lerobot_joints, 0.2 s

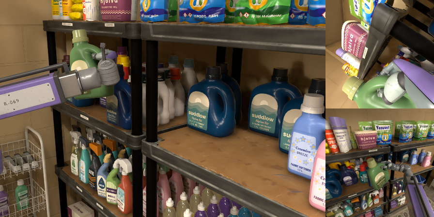R joints 71 103 38 99 -87 16, 418 -380 337, 56 81 16, 82 -57 5, 9, tips 5 38 119, 20 68 123, 4 56 120, -12 62 119, -27 69 108. Torso joints 653. Camera -877 -749 467, 96 7 -26, 8 -100 1
{"j1.pos": 70.8, "j2.pos": 103.2, "j3.pos": 38.1, "j4.pos": 98.8, "j5.pos": -86.7, "j6.pos": 16.1, "grip.pos": 10, "thumb_x.pos": 4.6, "thumb_y.pos": 37.9, "thumb_z.pos": 118.6, "index_x.pos": 19.8, "index_y.pos": 68.3, "index_z.pos": 123.0, "middle_x.pos": 3.6, "middle_y.pos": 55.6, "middle_z.pos": 120.3, "ring_x.pos": -11.8, "ring_y.pos": 61.9, "ring_z.pos": 118.7, "little_x.pos": -27.0, "little_y.pos": 69.0, "little_z.pos": 107.5, "t1.pos": 652.8}

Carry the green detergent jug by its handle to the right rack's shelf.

{"j1.pos": 76.0, "j2.pos": 100.8, "j3.pos": 50.8, "j4.pos": 101.9, "j5.pos": -89.1, "j6.pos": 16.7, "grip.pos": 0, "thumb_x.pos": 19.4, "thumb_y.pos": 68.4, "thumb_z.pos": 102.4, "index_x.pos": 20.2, "index_y.pos": 47.9, "index_z.pos": 116.7, "middle_x.pos": 4.2, "middle_y.pos": 51.6, "middle_z.pos": 118.4, "ring_x.pos": -11.9, "ring_y.pos": 59.3, "ring_z.pos": 117.9, "little_x.pos": -27.7, "little_y.pos": 65.5, "little_z.pos": 107.6, "t1.pos": 653.4}
